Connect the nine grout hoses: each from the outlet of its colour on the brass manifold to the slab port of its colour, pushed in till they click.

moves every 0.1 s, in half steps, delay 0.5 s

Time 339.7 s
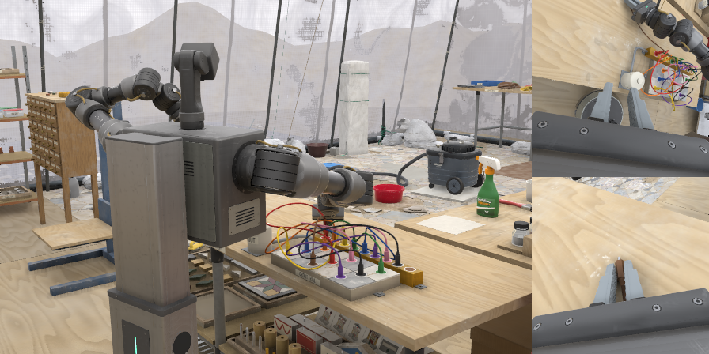C512 R554658803508553584600500490013e563601686 L451585765560580499551461424024e349547771

hold
R510476467500506511500
R519450437498512520500
R527430416496518532500
R527428410493520540500
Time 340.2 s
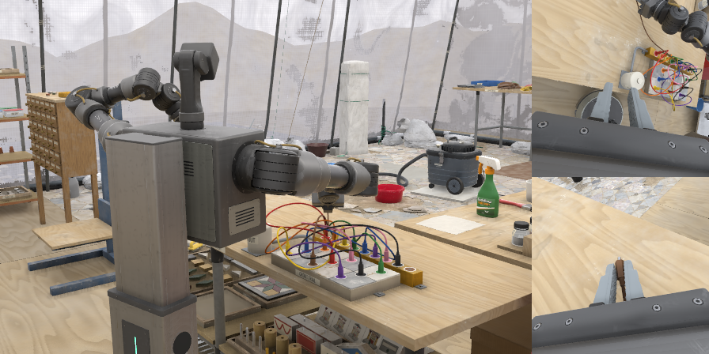C512 R554648803508553584600500490013e566596685 L451585765560580499551461424024e349547771

R526430413494524546500
R525432415494526546500
R523440418492528547500
R525446415491530545500
R526454413492530547500e536474441
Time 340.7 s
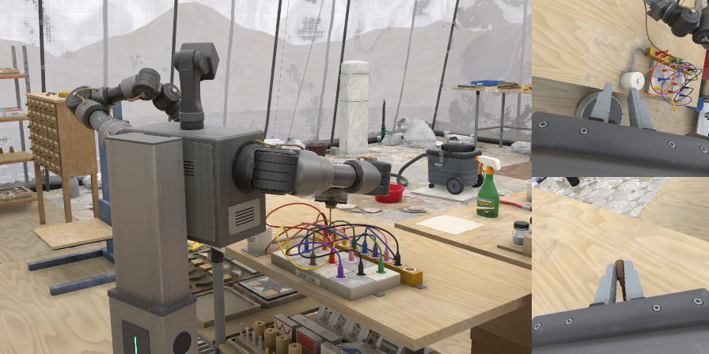C512 R557641794508555583598511483013e574593677 L451585765560580499551460424024e349547771

R527464410492532547500e534476437
R527474410489532546500
R526482408489532546500
R527492410489532546500
R526498408489534546500
